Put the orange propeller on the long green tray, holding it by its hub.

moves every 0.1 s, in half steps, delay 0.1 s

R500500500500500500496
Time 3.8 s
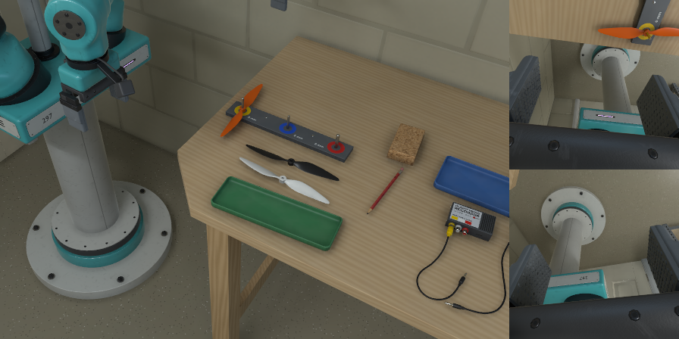C545 R431657441500600500446500416094 L523648538500600500446500416094

R510504511501492497500
R526512528501480497492
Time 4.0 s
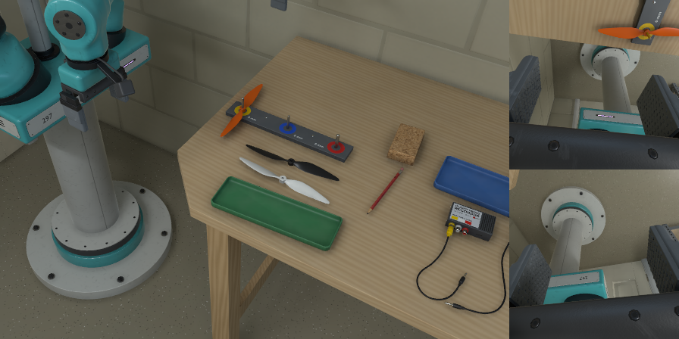C545 R431657442501600500448501415090 L523648538500600500446500416094

R544520548502468495500
R560526563502456490496
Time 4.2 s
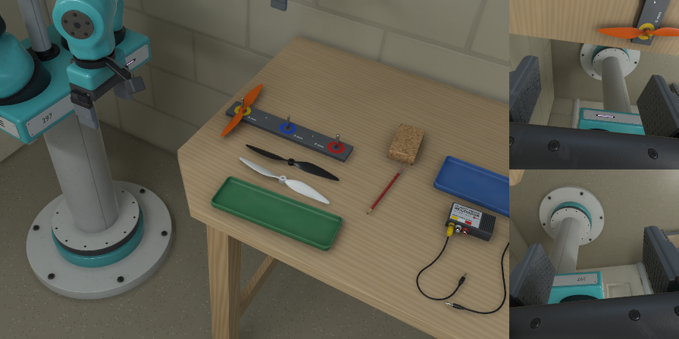C545 R436659447502600501459502409086 L523648538500600500446500416094

R568530570504450489500
R571534573504448489496
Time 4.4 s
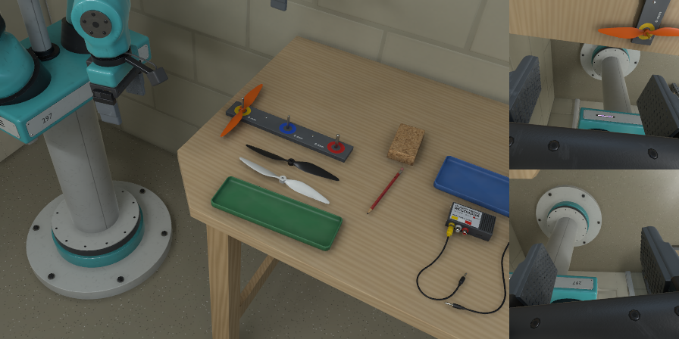C545 R443662455506600503477504403082 L523648538500600500446500416094

R569536574504448489500
R568536574506448489495
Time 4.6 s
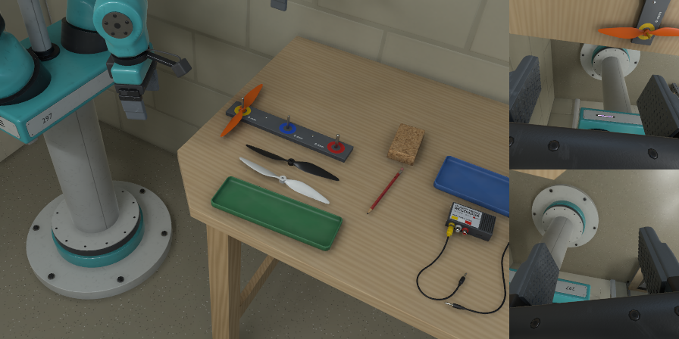C545 R453667465509599507501506400074 L523648538500600500446500416094

R569538572506448489500
R569540572503448488496
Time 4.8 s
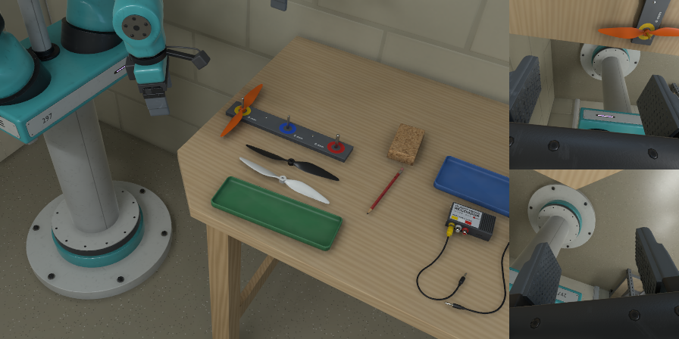C545 R458670471511599510516508402073 L523648538500600500446500416094

R567540573503448488500
R567542573504448489496
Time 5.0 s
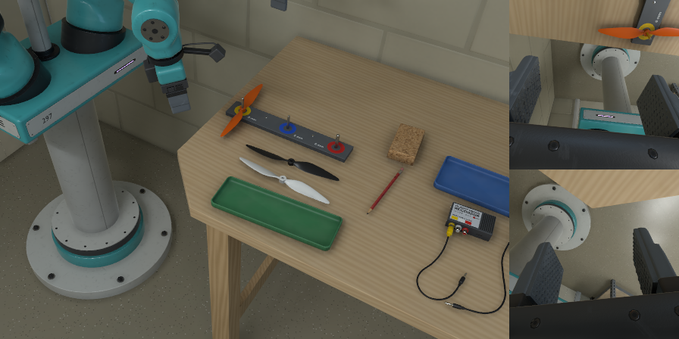C545 R466675479513598513535507407069 L523648538500600500446500416094

R566544571506448489500
R563544570506448489496
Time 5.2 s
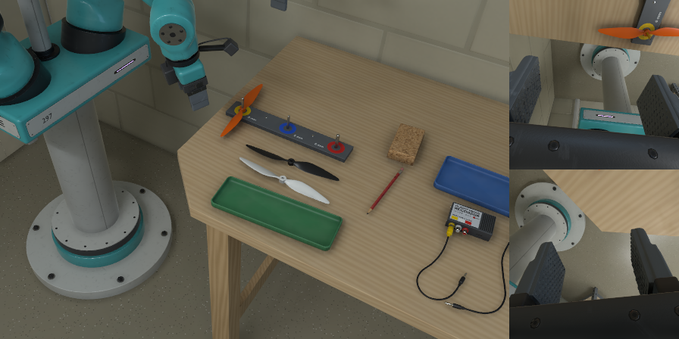C545 R473680486514597517553507416065 L523648538500600500446500416094

R563546570504448489500
R563550570504448489496
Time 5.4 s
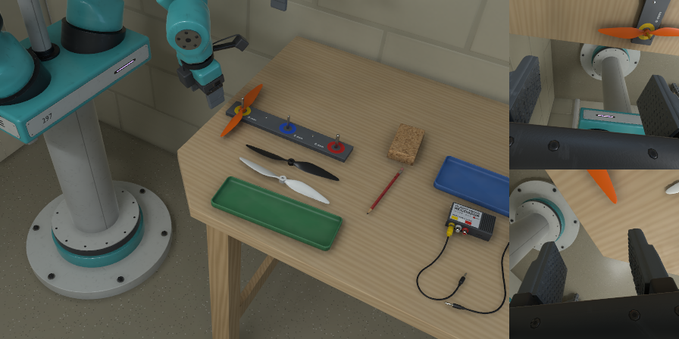C545 R480685494514597521569506428061 L523648538500600500446500416094

R562550566503450488500
R559552565503452488495
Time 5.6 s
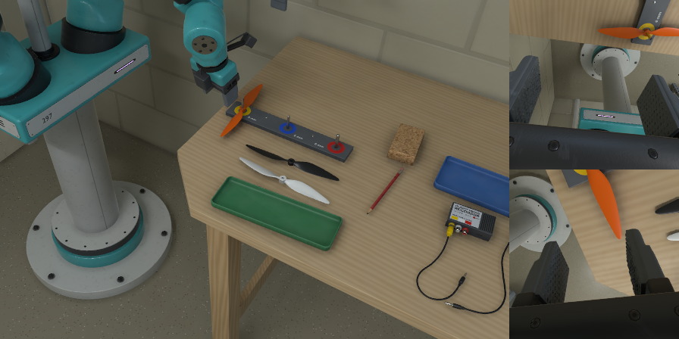C545 R486690501513596525582504443057 L523648538500600500446500416094

R547544553505460491500
R535534537504470494500
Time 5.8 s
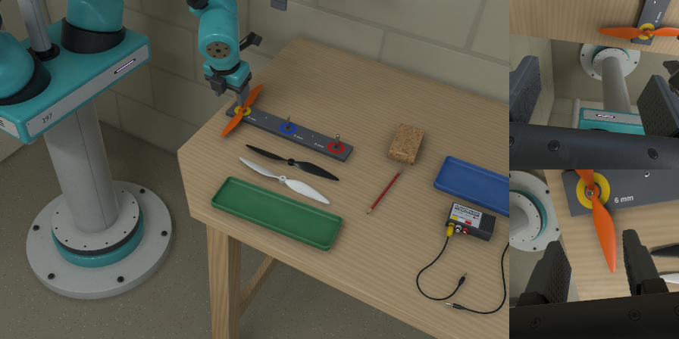C545 R492696508512595529590502457052 L523648538500600500446500416094

R520518519502482495500
hold
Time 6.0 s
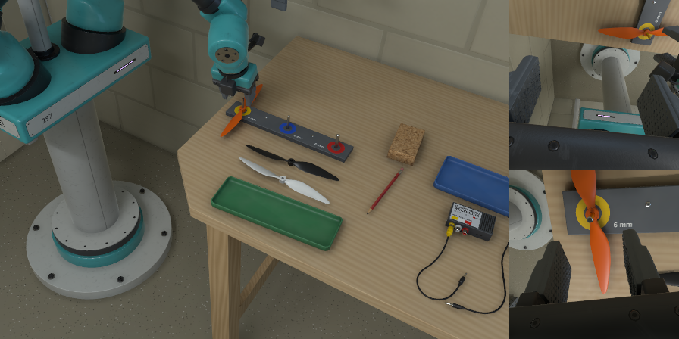C545 R494698510512595530593500464052 L523648538500600500446500416094

hold
R499504503
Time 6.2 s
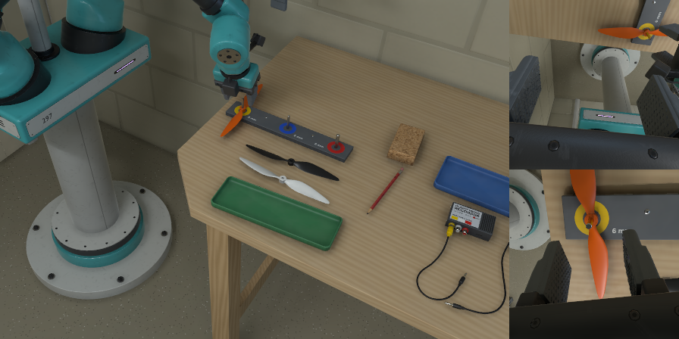C545 R494698510512595530593500464052 L523648538500600500446500416094

R505518515
R509534529500498500488
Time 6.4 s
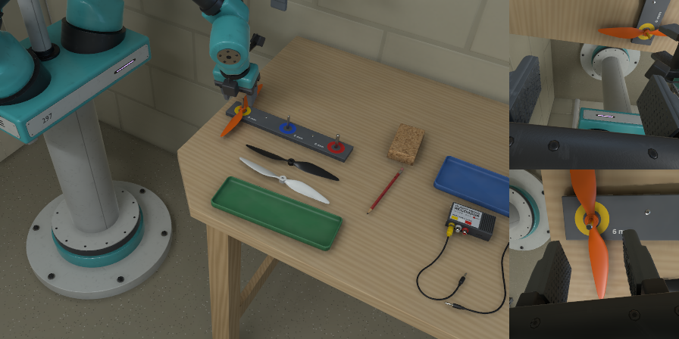C545 R495699512512595530593500464052 L523648538500600500446500416094

R512546534
R510548531500500500483
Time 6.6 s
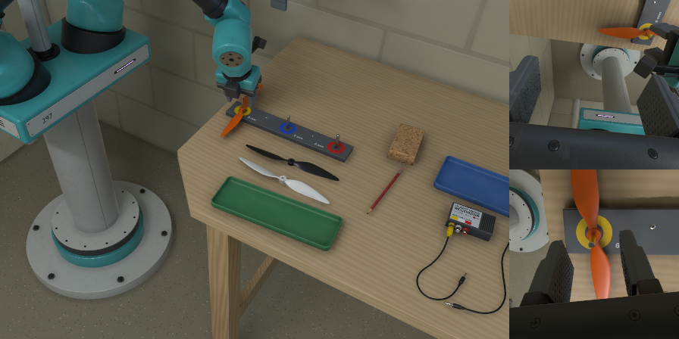C545 R496706516511595530594500465035 L523648538500600500446500416094

R507540521
R502524510
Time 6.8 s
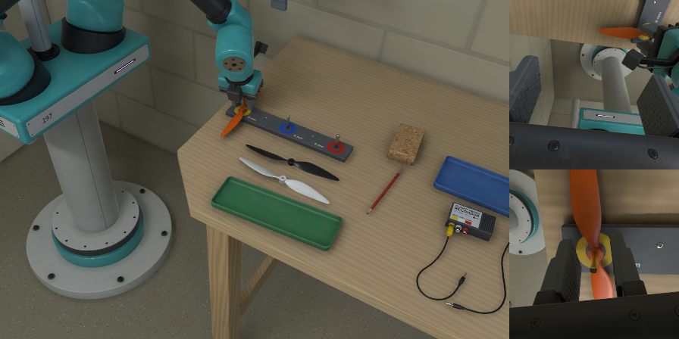C545 R497709518511595530594500465030 L523648538500600500446500416094

R501510502
R500504500
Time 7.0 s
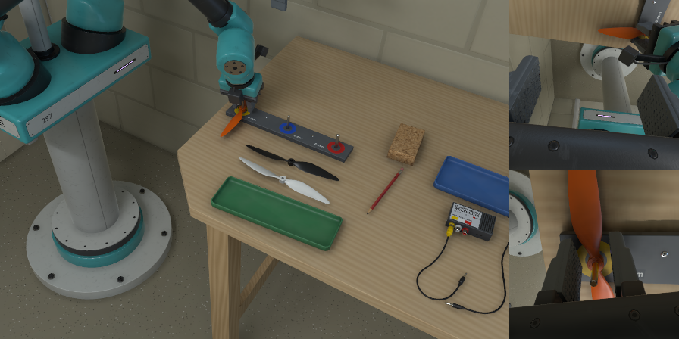C545 R497710518511595530594500465030 L523648538500600500446500416094

R500502500500500500471
hold
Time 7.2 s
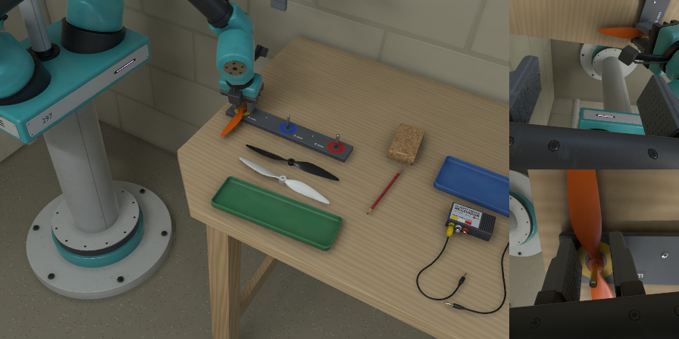C545 R497711518511595530594500465021 L523648538500600500446500416094

hold
hold
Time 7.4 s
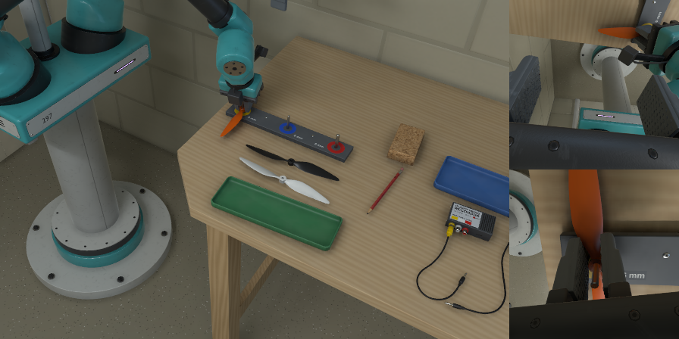C545 R497711518511595530594500465015 L523648538500600500446500416094

hold
hold
R500488500
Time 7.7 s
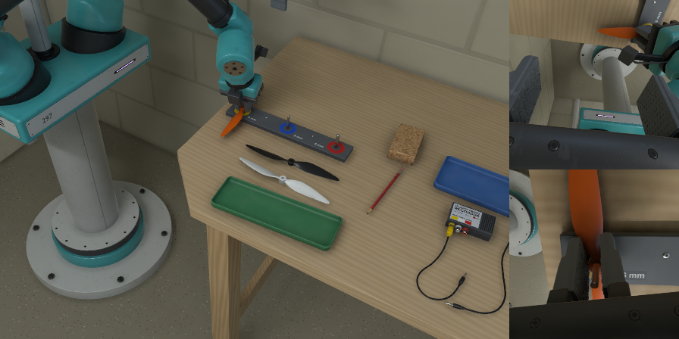C545 R497711518511595531594500465015 L523648538500600500446500416094

R500476500
R500462500
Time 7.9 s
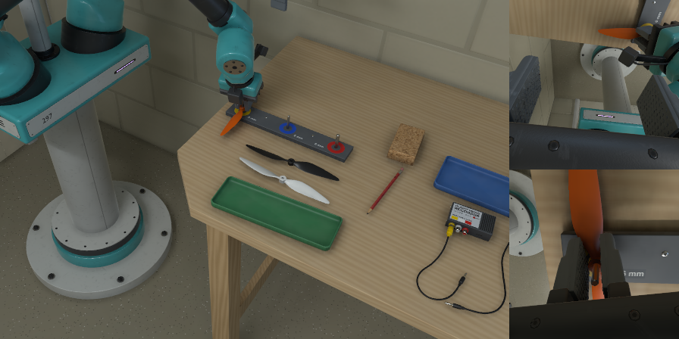C545 R497708518512595530594500465015 L523648538500600500446500416094

R500454500
R500448500
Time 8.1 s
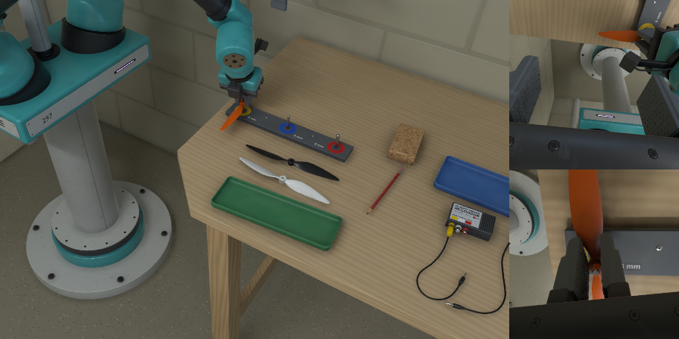C545 R497703518512595530594500465015 L523648538500600500446500416094

R503450497500502500500
R507456477500514500500
